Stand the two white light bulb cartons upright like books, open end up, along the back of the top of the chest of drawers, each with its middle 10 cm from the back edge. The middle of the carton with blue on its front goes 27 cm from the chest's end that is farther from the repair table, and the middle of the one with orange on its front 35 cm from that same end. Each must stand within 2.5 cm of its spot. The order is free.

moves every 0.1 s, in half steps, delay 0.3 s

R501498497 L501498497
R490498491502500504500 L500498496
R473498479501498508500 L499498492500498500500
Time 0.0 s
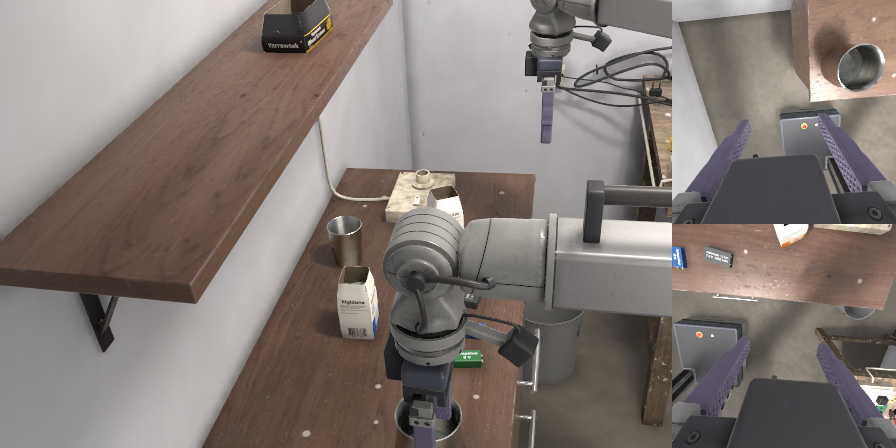C533 R578655545500600500525500597080e594592526 L512655374500600500525500597080e536592367

R450496460504498514500 L499498487
R428494444503498518500 L497498484500496500500
R412492433506496524500 L498498479
R406490429507496525500 L496498476500496500500
R407486427505496526500 L494498472500496500500
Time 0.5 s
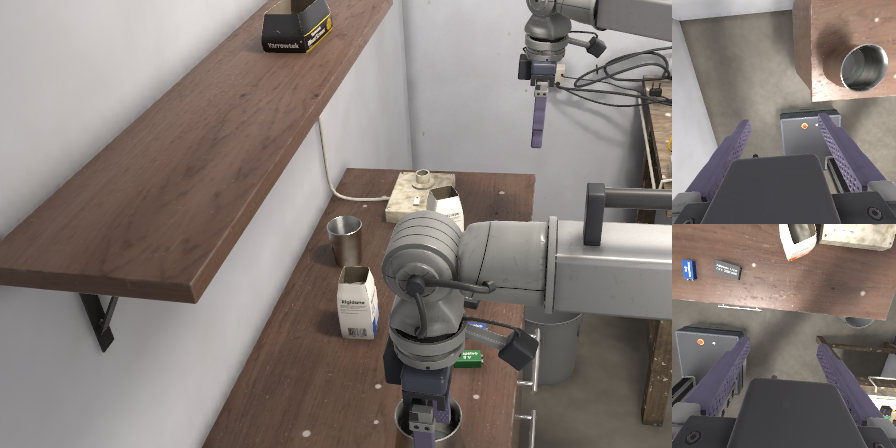C533 R572655541494600502524500597080e592592522 L511655372500600500524500597080e535592366

R405484426505496526500 L494498472500494500500
R406482428505496526500 L494498472500494500500
R406478428506496528500 L496498476500494500500
R412476431505496526500 L497498477
R414476433504496524500 L498498481500496500500
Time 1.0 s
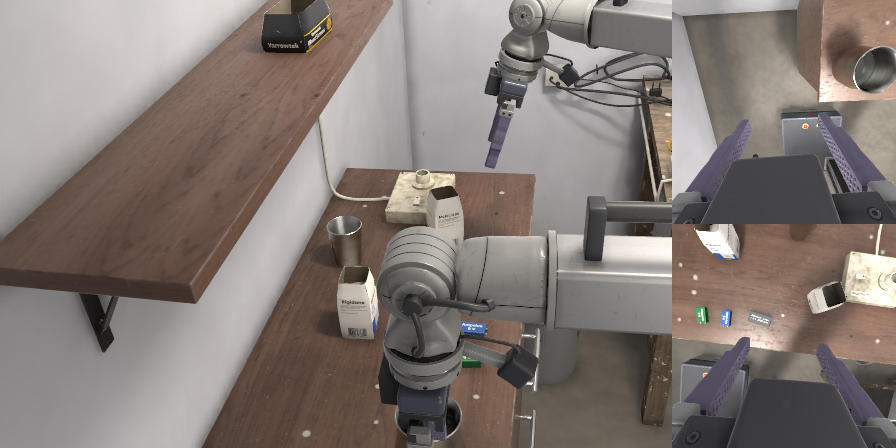C533 R550652525475597506522500598080e584592504 L510655366500600500521500598080e534592361

R428478444502496521500 L498498486
R447482458503498516500 L500498489
R470488476502498510500 L499498494
L500498496
hold
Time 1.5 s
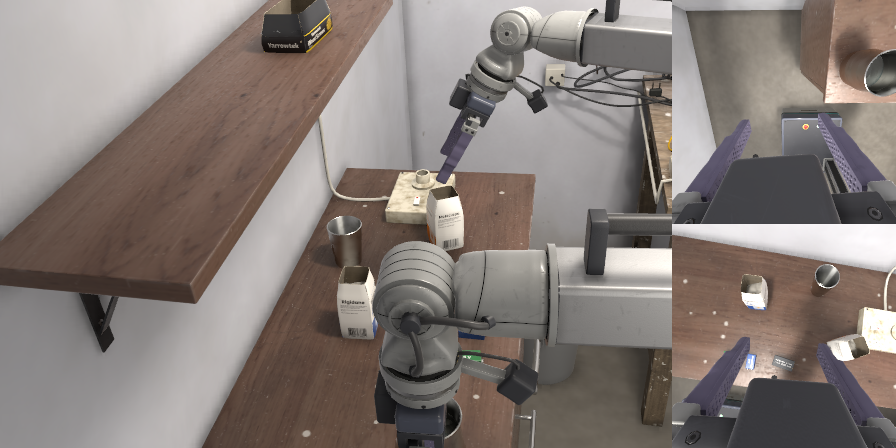C533 R528648509455589509518500598080e576592489 L509655361500600500517500599080e533592357

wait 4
R502498499 L502498499
hold
hold
L502498499
R502500499 L502500499
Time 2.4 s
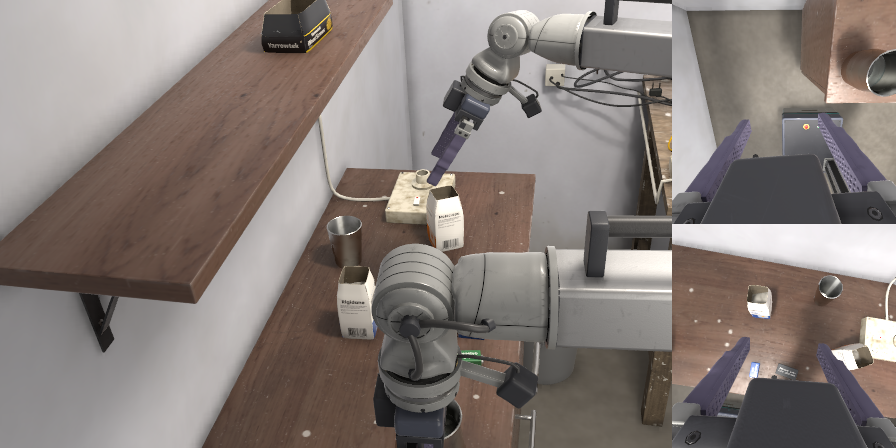C533 R524646506452587509518500598080e575592486 L509655360500600500517500599080e533592356

R502506499e503510501 L502508499e502510499
R502518499e501520502 L500518500e502520499
R500528500e501532502 L500530500e502532499
R500538500e500540500 L500540500e502540499
R500548500e498546501 L502548499e502546499
R502556499e494548502 L502556499e502548499
R502560499e492548501 L502562499e502548499
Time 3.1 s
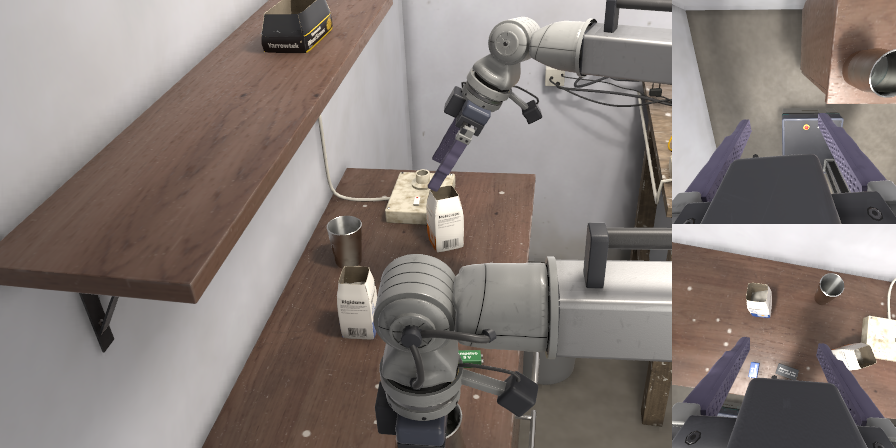C533 R524649506452587509518500598080e575595486 L509657360500600500517500599080e533595356

R502556499e496548502 L500558500e502548499
R502556499e498548501 L500560500e502548499
R502554499500500504500e500548500 L502558499e502548499
R500556500e496548502 L502560499e502548499
R500556500e498548501 L502560499e502548499
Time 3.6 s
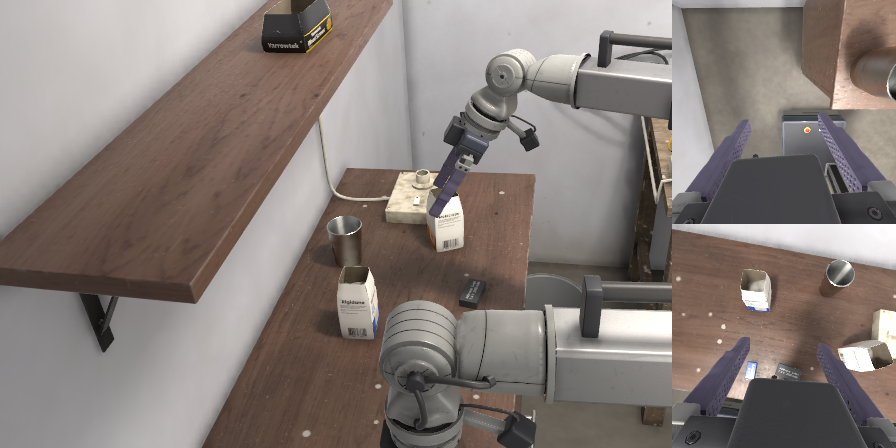C533 R524661506453588509518500598080e575607486 L509669361500600500517500599080e533607356

R502556499e497548499 L500560500e500548500
R501556497e499548498 L500560500e500548500
R502554499e499548498 L500560500e500548500
R500554500e500548500 L501560497e502548499
R500552500e500548500 L501558497e502548499
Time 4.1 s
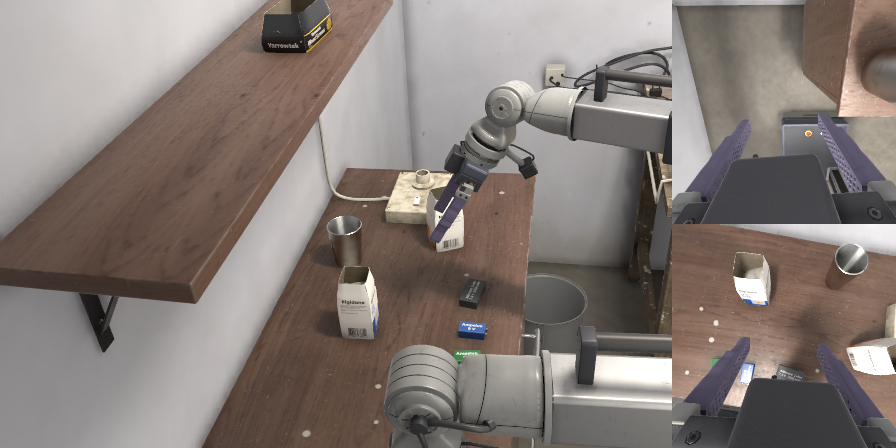C533 R524675506453588508518500598080e574620487 L509683361500600500517500599080e533620356

R500556500e498548501 L502560499e502548499
R502556499e497548499 L500560500e502548499
R502556499e497548499 L500560500e502548499
R502554499e500548500 L500558500e502548499
R502556499e498548501 L502560499e502548499
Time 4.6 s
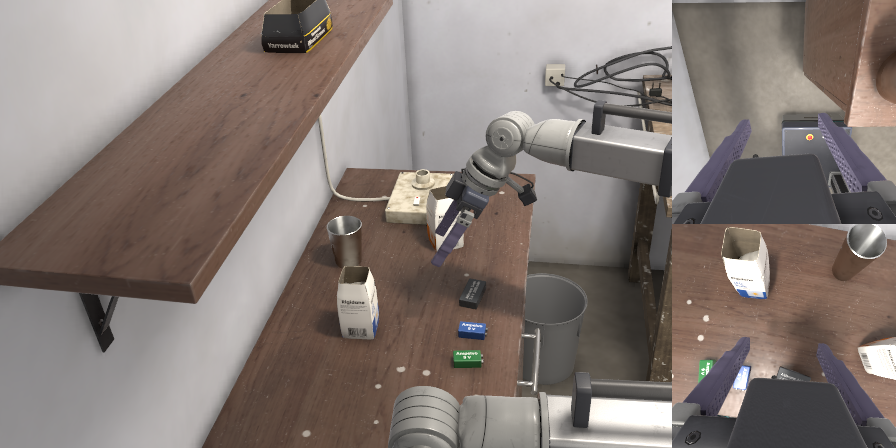C533 R524686506453588508518500598080e575632487 L509694360500600500517500599080e533632356

R500554500e500548500 L502558499e502548499
R500552500e500548500 L502558499e502548499
R500546500e504548498 L500550500e502548499
R502536499e507542497 L500540500e500542500
R502524499e506528498 L500526500e502528499
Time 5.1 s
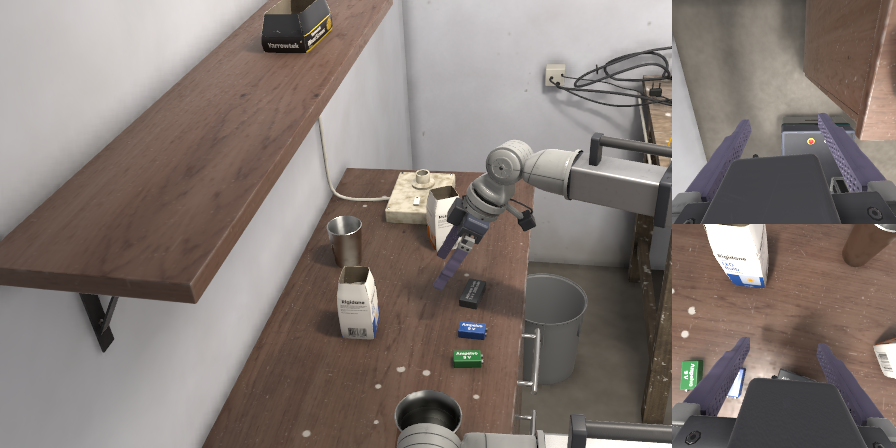C533 R524700506453588508518500598080e575645487 L509708360500600500517500599080e533645356

Re502512499 L502510499
hold
hold
hold
R486500488
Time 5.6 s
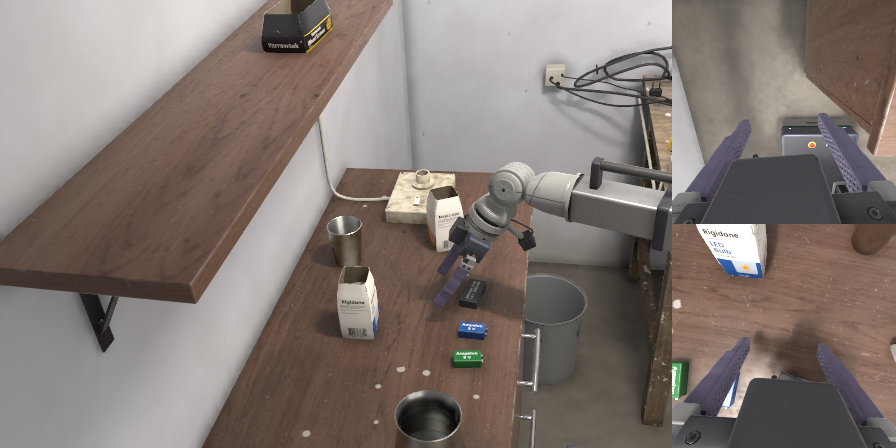C533 R524708506451587509518500598080e576654486 L509716361500600500517500599080e533654356

R473500477
R453498462500502500500
R441498454
R437498449
R439498450
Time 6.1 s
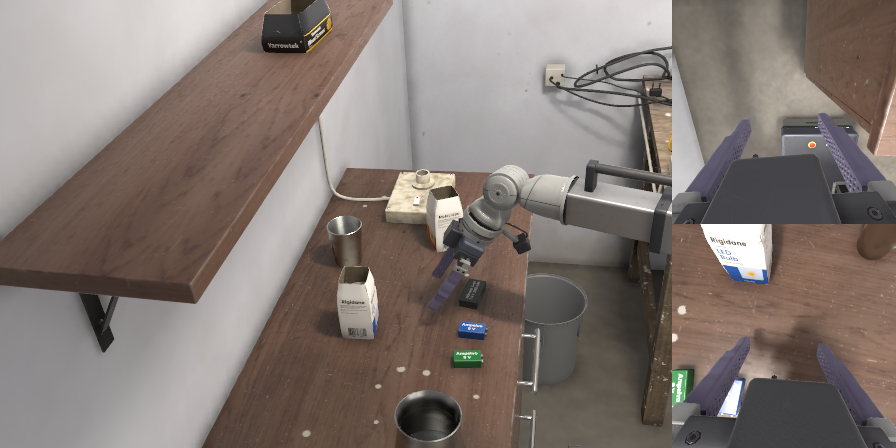C533 R522708504451587509518500598080e573654485 L509716360500600500517500599080e533654356

R452496460500502500500
R467496473
R484496487
hold
hold
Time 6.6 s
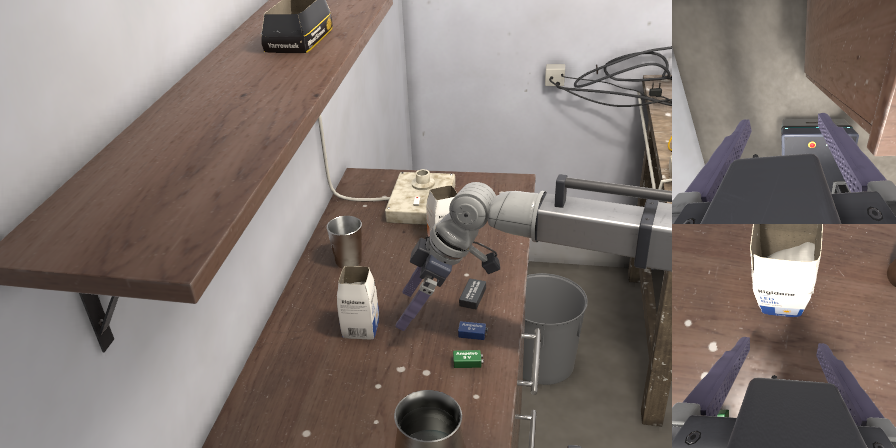C533 R506708492452587510519500598080e560654476 L509716361500600500517500599080e533654356

hold
R486498502
R469498505
R448498510
R436496513
R429496513
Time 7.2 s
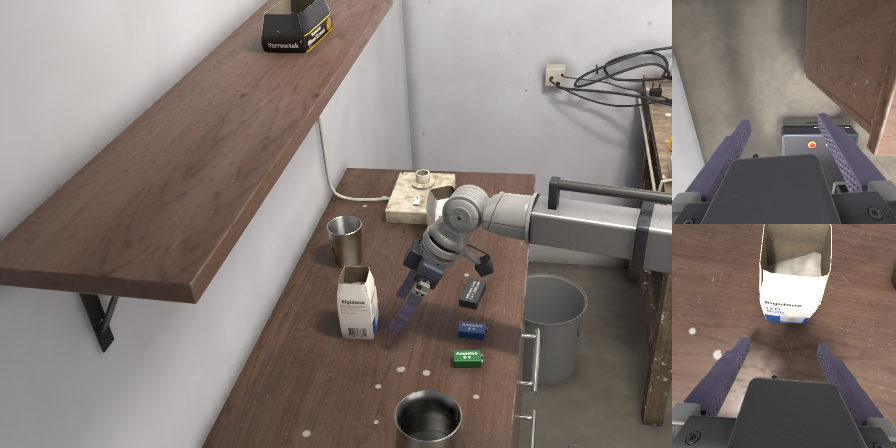C533 R503708491452587510519500598080e557654475 L509716360500600500517500599080e533654356

R431496512
R445496509
R461496506
R481496502
hold
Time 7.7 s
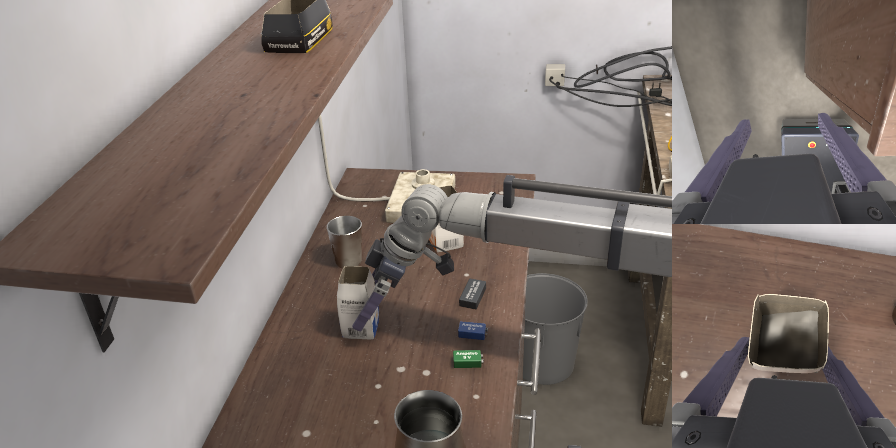C533 R489708495452587510519500598080e542654478 L509716360500600500517500599080e533654356

hold
R502496499500500500478
hold
hold
hold
hold
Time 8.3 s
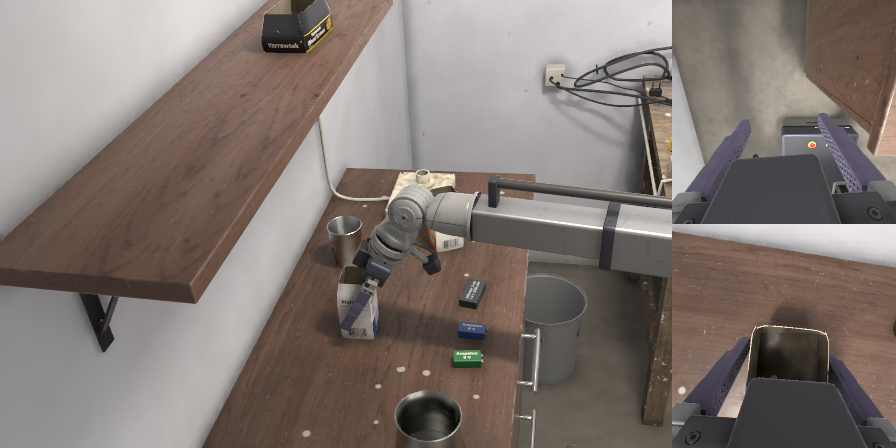C533 R483708495452587510519500598080e537654479 L509716360500600500517500599080e533654356

hold
hold
R502496499500500500495
R502494499501500502500
R504488500501500508500
R506482499504500514500
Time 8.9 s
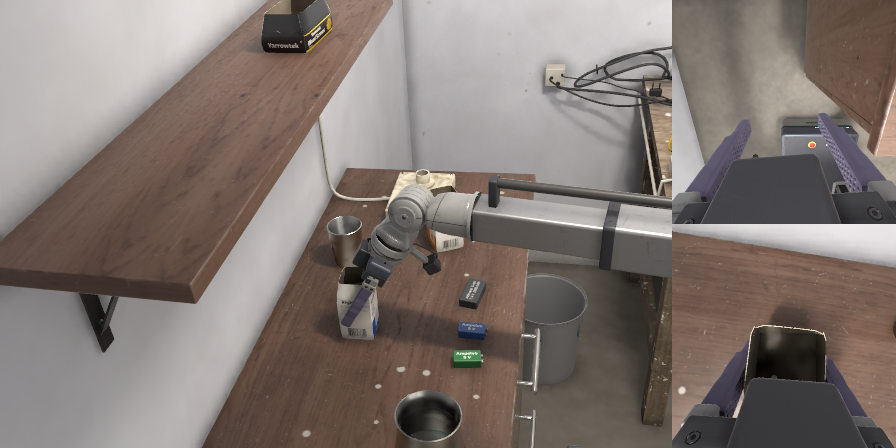C533 R483708495452587510519500598061e537654479 L509716360500600500517500599080e533654356

R508476499503500518500
R507474497503500518500
R508478499502500514500
R506484499502500510500
hold
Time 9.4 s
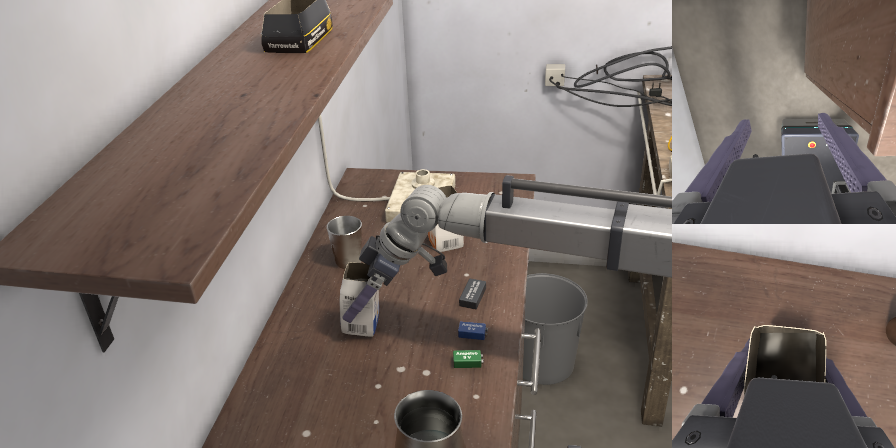C533 R484706495445583511519500598060e541654478 L509716360500600500517500599080e533654356

hold
hold
R486498488
R471498478500502500500
R451498462500504500500
R441496454
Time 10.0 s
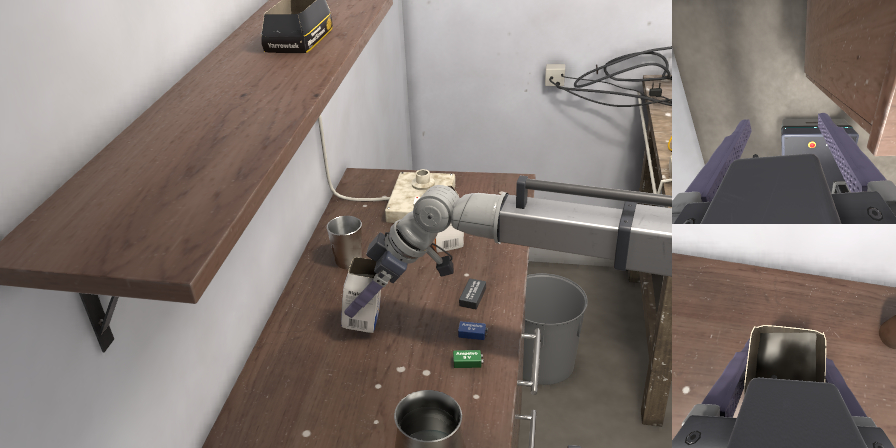C533 R485703495439578512519500598060e546654477 L509716360500600500517500599080e533654356

R434496448500504500500
R431498447500504500500
R432504449498504494500
R436512453498504490500
R451518467495504485500
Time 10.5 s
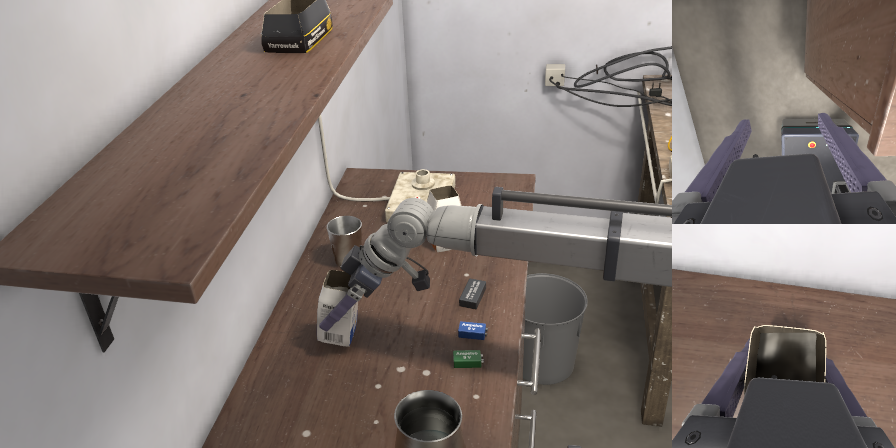C533 R473703487439578514522500598060e535654469 L509716360500600500517500599080e533654356

R466520478495502483500
R482516493495500485500
R492510497497500488500
R499504498
hold
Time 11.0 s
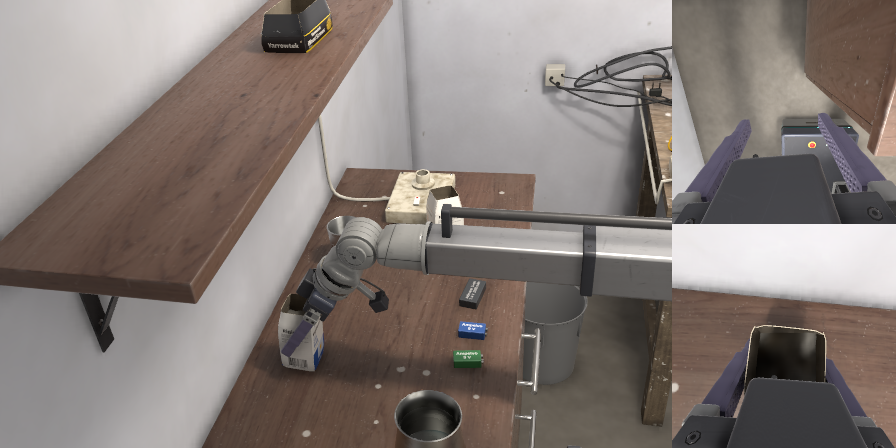C533 R459706477447584514525500597060e516654462 L509717360500600500517500599080e533654356

hold
hold
R500498500500500500520
hold
hold
hold
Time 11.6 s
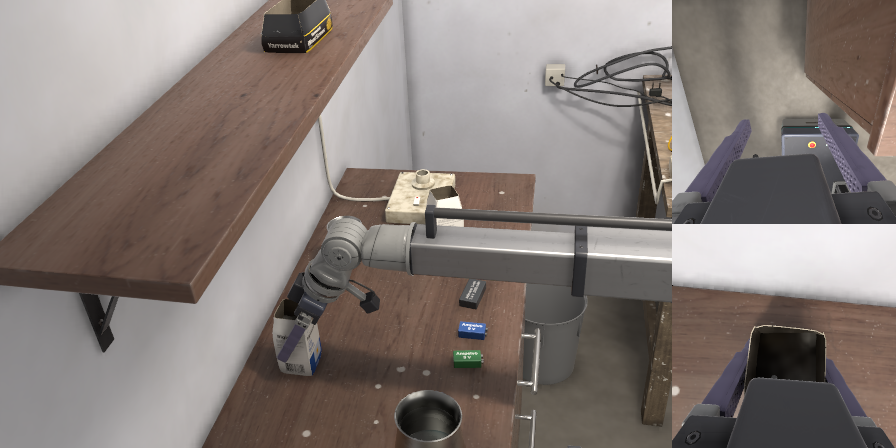C533 R457708476452587512525500597060e512654462 L509716360500600500517500599080e533654356

hold
hold
hold
hold
hold
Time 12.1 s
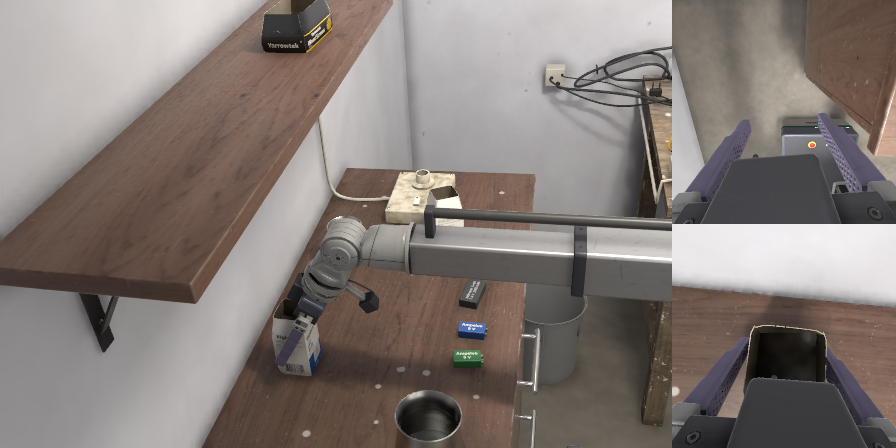C533 R457708477452587512525500597080e512654462 L509716360500600500517500599080e533654356

hold
R524498494
R545498489
R569496483
R576496485
R579498496500506500500
R574498514500512500500
R575498542500524500500
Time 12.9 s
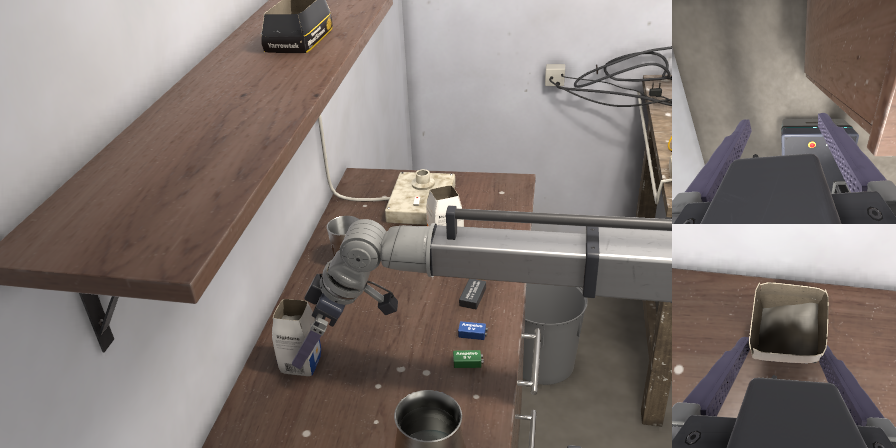C533 R466708474452587512525500597080e519654460 L509716360500600500517500599080e533654356

R581498567500532500500
R584498584499540498500
R582498589499542498500
R581498591501542497500
R578498590502542499500
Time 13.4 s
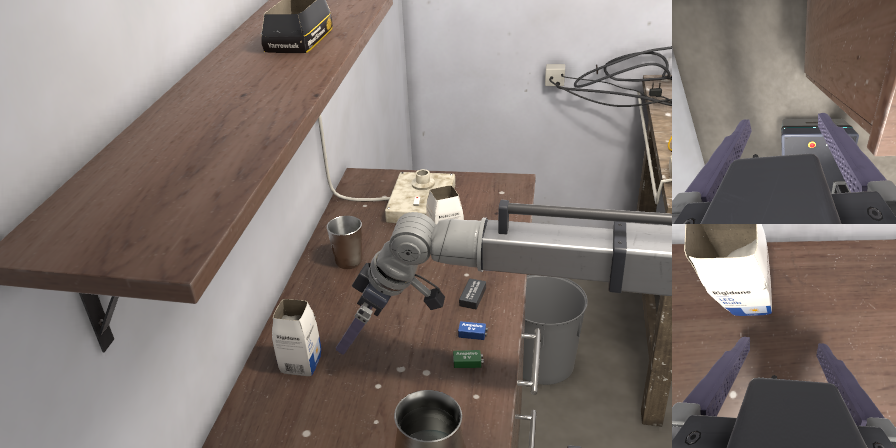C533 R484708481454587519539500592080e537654461 L509716360500600500517500599080e533654356

R576498589500542500500
R576498589500542500500
R577498589500540500500
R577498587502540499500
R579498588502542499500
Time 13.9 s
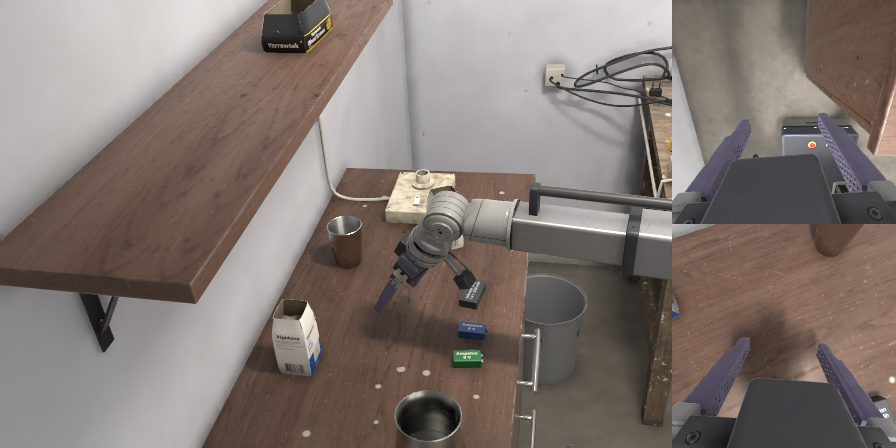C533 R506708505465587535572500570080e550654472 L509716360500600500517500599080e533654356

R577498587500542500500
R576498585500540500500
R573498578499538498500
R558498560502530499500
R542496543502522499500
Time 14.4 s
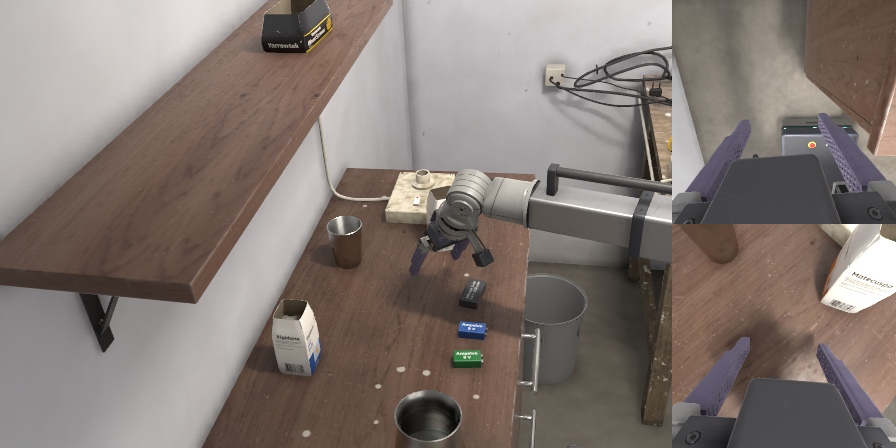C533 R525708526480587545591501541080e559654484 L509716360500600500517500599080e533654356

R522496521
R508498508500504500500
R502498499
hold
hold
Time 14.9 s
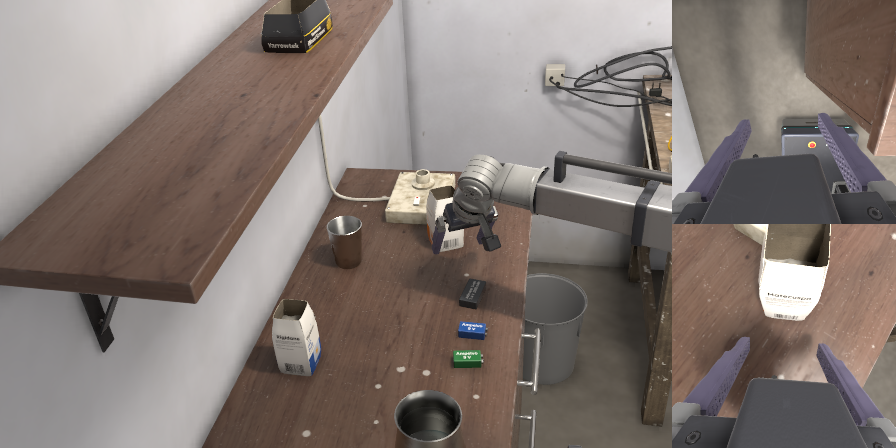C533 R537708538489587548597500522080e564654494 L509716361500600500517500599080e533654356

hold
hold
hold
R499498498
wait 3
R498496510
R494496522
R492498538
R490498548
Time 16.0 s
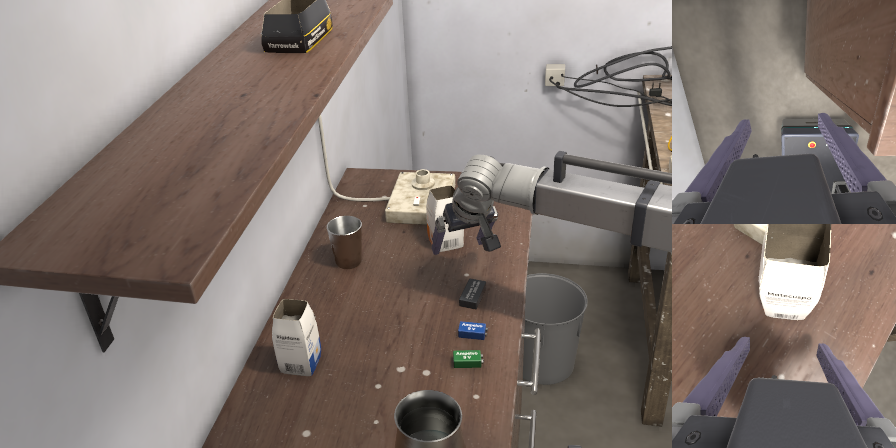C533 R536708538489587548597500522080e564654494 L509716360500600500517500599080e533654356

R487498556
R486496558
R488496558
R489496550
R491498539
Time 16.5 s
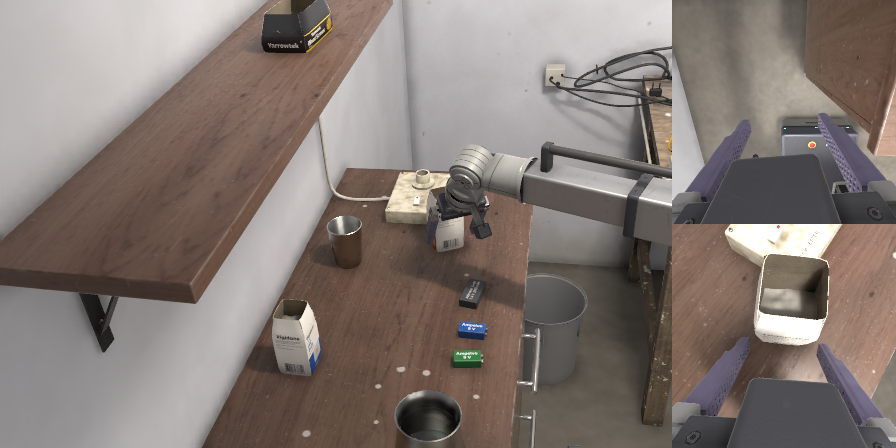C533 R534709549489587548597500522080e561654502 L509716360500600500517500599080e533654356

R493498525
R497496512
hold
hold
R502496499500500500478
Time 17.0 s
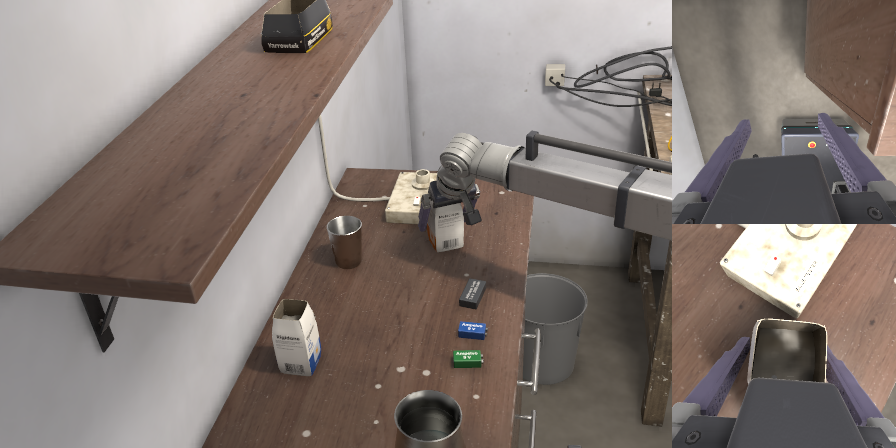C533 R532709559489587548597500522080e558654513 L509716361500600500517500599080e533654356

hold
hold
hold
hold
hold
hold
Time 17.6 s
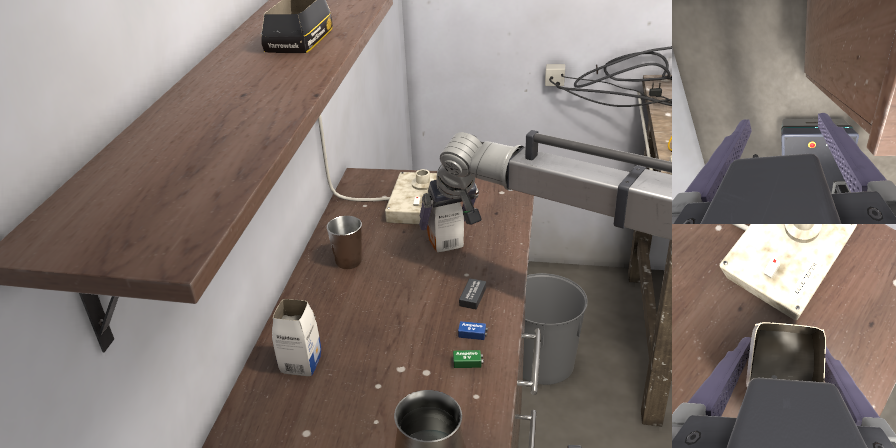C533 R532708559489587548597500522070e558654514 L509716361500600500517500599080e533654356

hold
R501496497500500500495
R501492497504500500500
R502486495510500502500
R501478493515500504500
R502474490519500505500
R501474493517500504500
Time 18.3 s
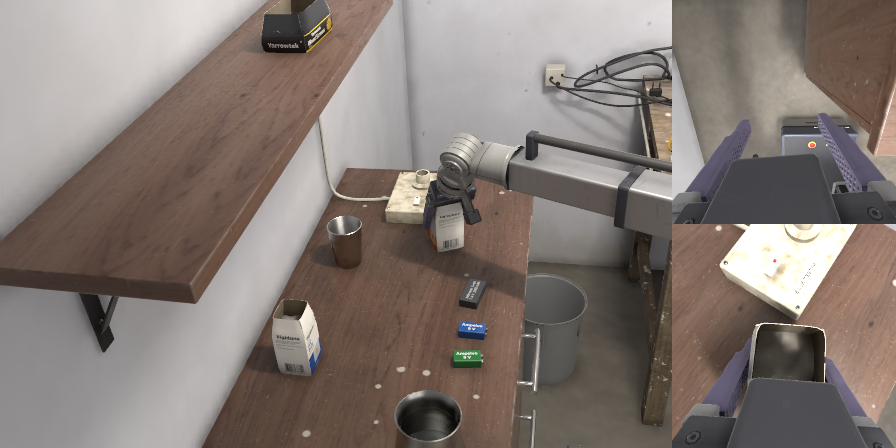C533 R532708559489587549597500522061e558654513 L509716361500600500517500599080e533654356

R502480495512500503500
R501488497
R501494497503500501500
hold
hold
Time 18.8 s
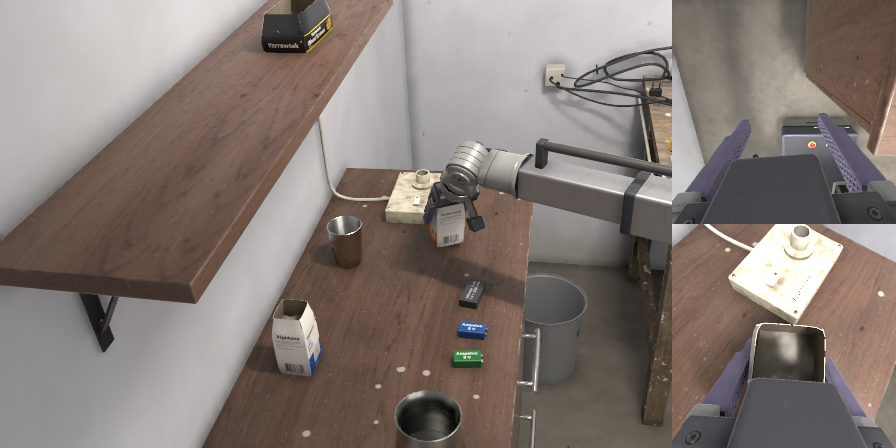C533 R532703558487579560598500522060e560654505 L509716361500600500517500599080e533654356

hold
R486496487500492500500
R468496470500484500500
R446496451500474500500
R434498439500470500500
R427498431500466500500
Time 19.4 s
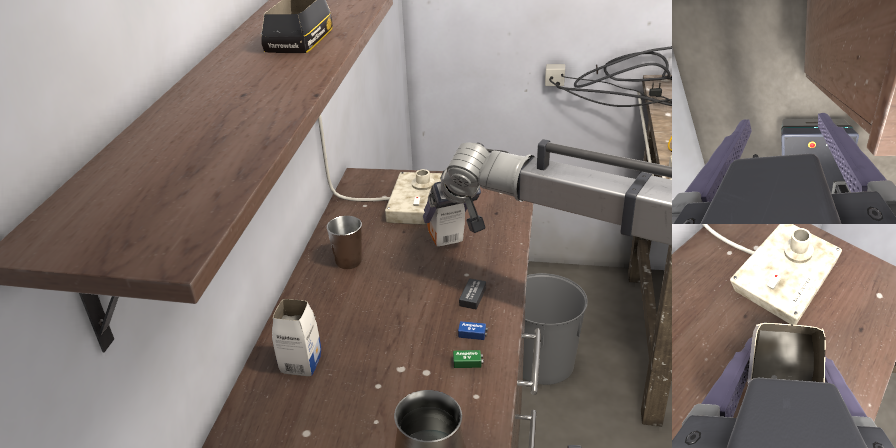C533 R531703557485578560597500524060e560654504 L509716361500600500517500599080e533654356

R424498430500464500500
R423498429500462500500
R423498429498462501500
R423498427498462501500
R424496430500464500500
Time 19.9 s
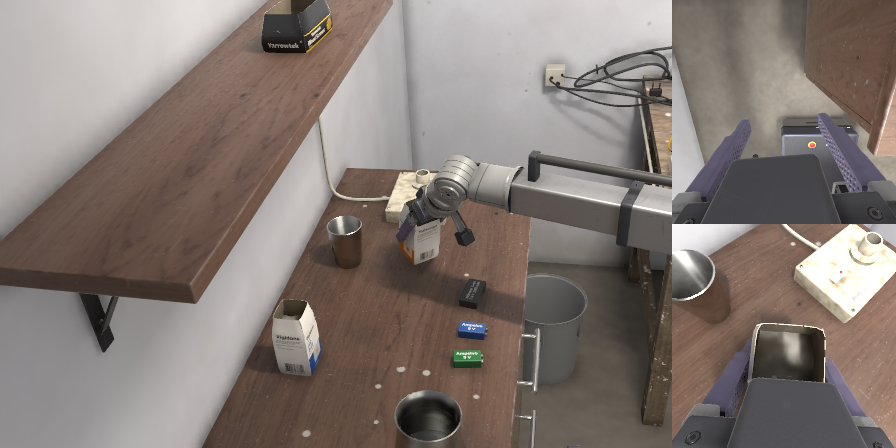C533 R517703544473578556589500545060e554654495 L509716361500600500517500599080e533654356

R423496427500464500500
R423496429500464500500
R424496426498462501500
R425496428498462501500
R427496427498464501500
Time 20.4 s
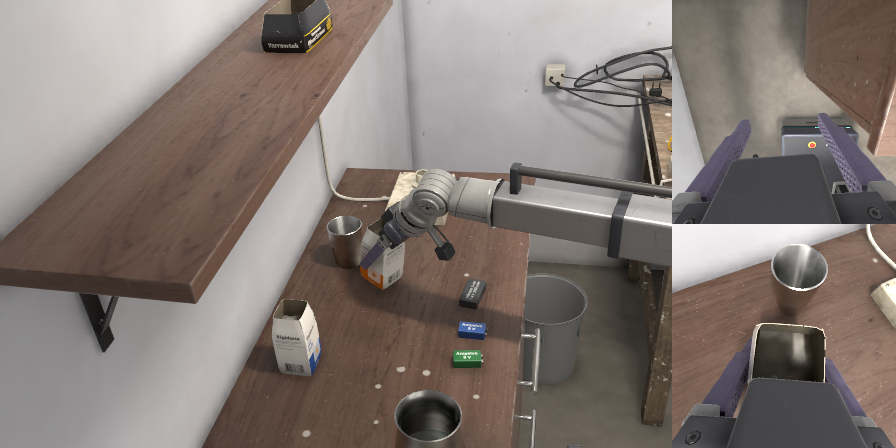C533 R495703525455579543569499573060e545654487 L509716361500600500517500599080e533654356

R425498428500464500500
R429502431498466496500
R431508436496468491500
R448516455494476487500
R466520471495484483500
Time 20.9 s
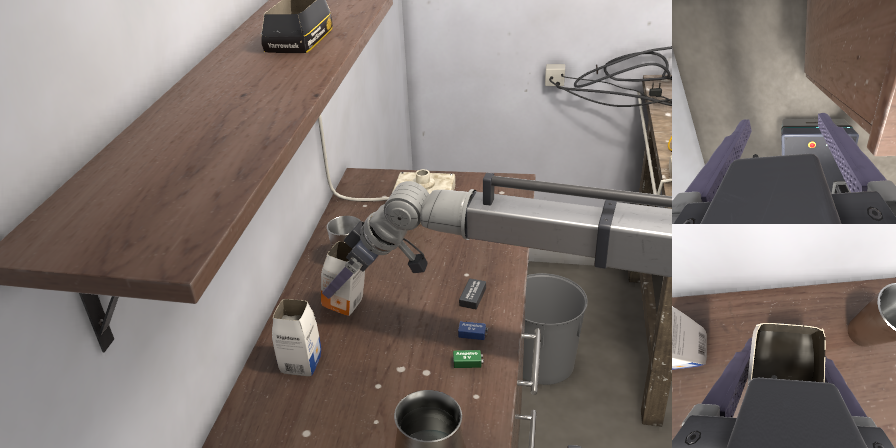C533 R478703509445579528546500589060e534654481 L509716360500600500517500599080e533654356

R482518488495492483500
R491512495496498486500
R498506501
R502500499
R502498499499500498500
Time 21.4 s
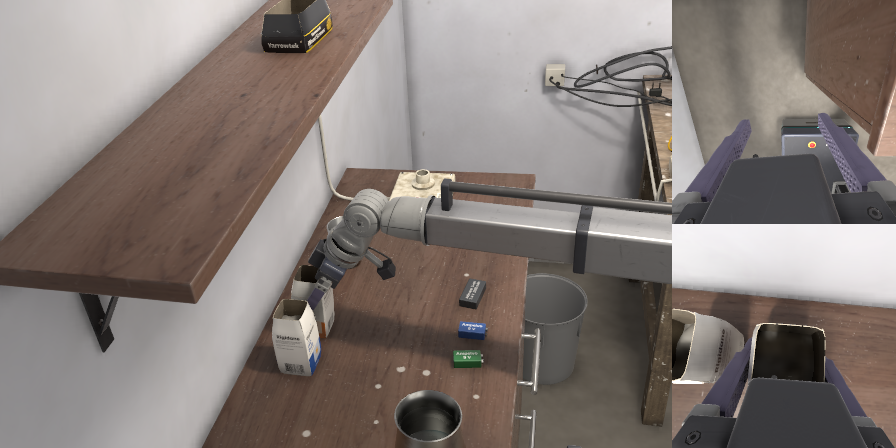C533 R464707498448585514526500597060e518654480 L509716361500600500517500599080e533654356

hold
hold
R502498499500500500512
hold
hold
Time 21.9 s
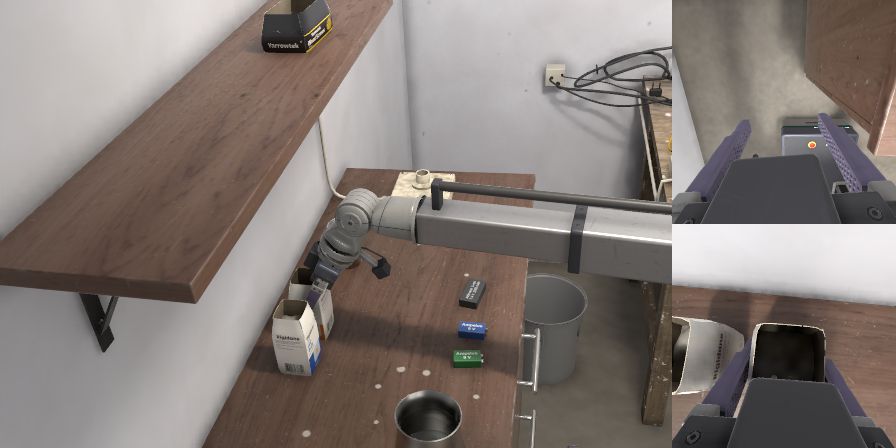C533 R463708498453587513525500597060e516654481 L509716360500600500517500599080e533654356

hold
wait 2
R510496498
R526496495
R545496489500500500508
R561496485
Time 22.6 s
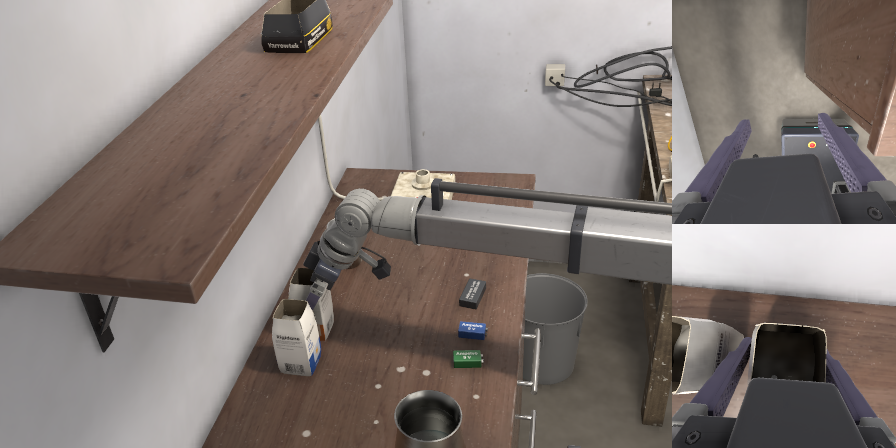C533 R463709497453587513525500597072e516654480 L509716360500600500517500599080e533654356

R575496481
R586496476
R591494467501500502500
R590492457502500504500
R583490449501500506500
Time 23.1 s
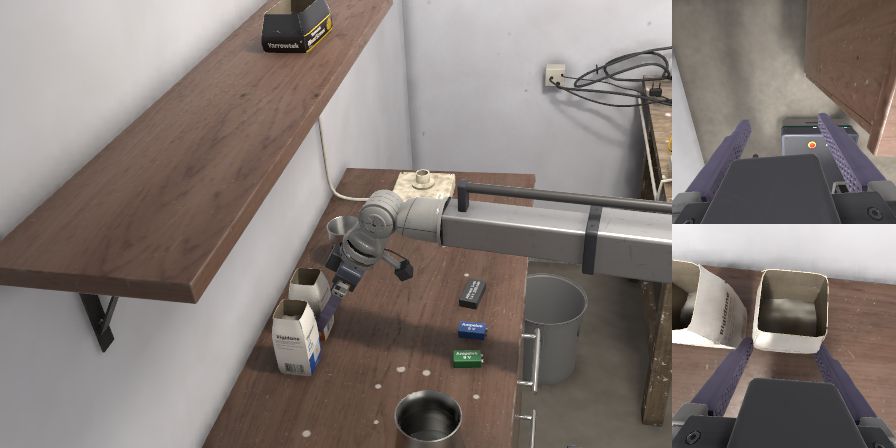C533 R474708495453587513525500597072e527654477 L509716360500600500517500599080e533654356

R570490446501500506500
R555490450501500506500
R537492460502500506500
R521492473
hold
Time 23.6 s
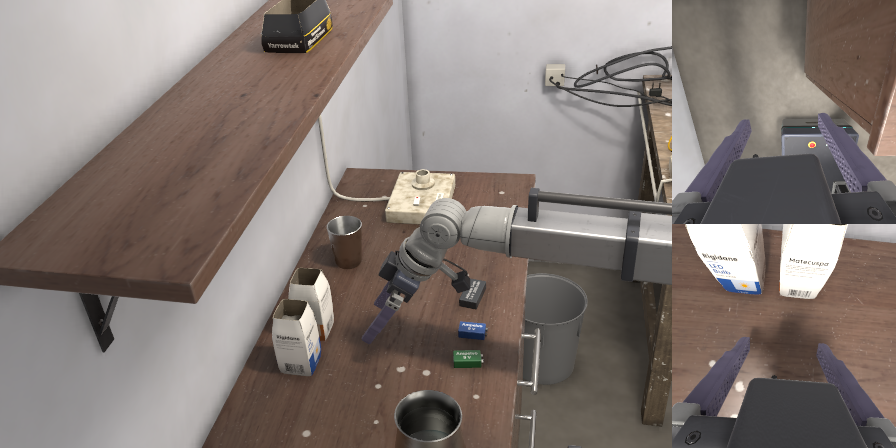C533 R495707484449585513525500597080e550654466 L509716360500600500517500599080e533654356

hold
R500498500
hold
hold
hold
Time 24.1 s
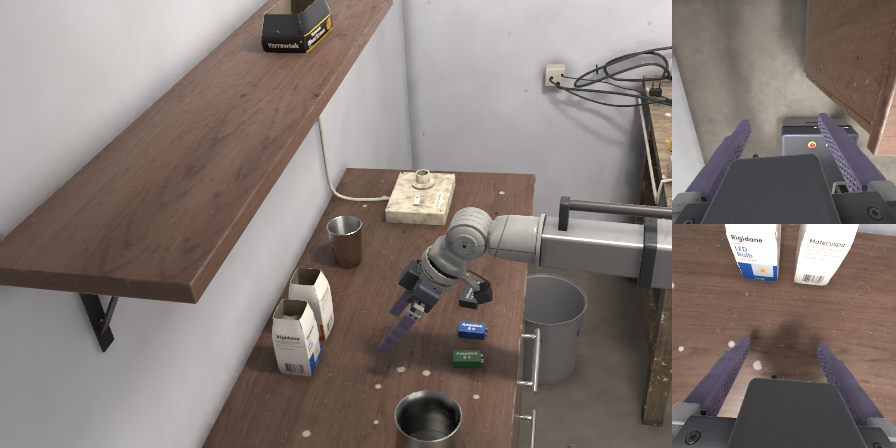C533 R500706478447583514526500597080e557654460 L509716360500600500517500599080e533654356

hold
hold
hold
hold
hold
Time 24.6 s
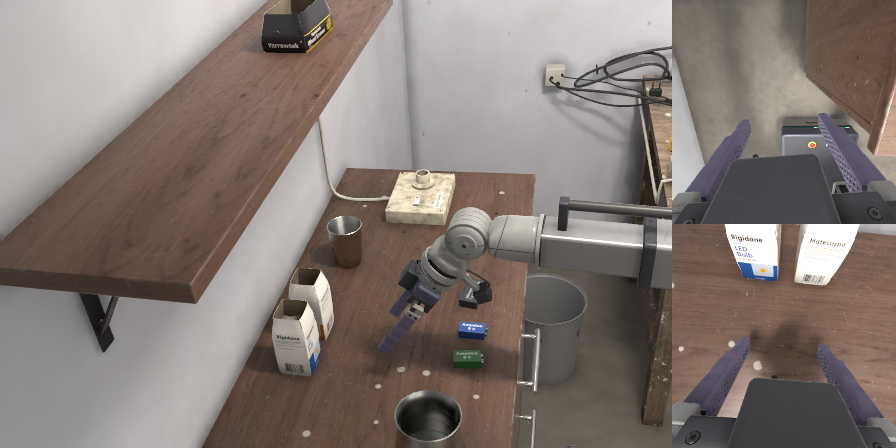C533 R500706478447584514525500597080e557654460 L509716360500600500517500599080e533654356

hold
hold
hold
hold
hold
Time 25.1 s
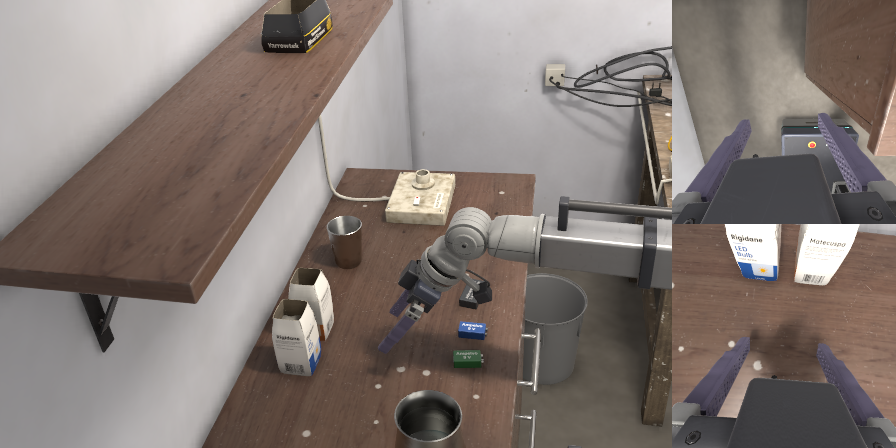C533 R500706478447584514525500597080e557654460 L509716360500600500517500599080e533654356

done
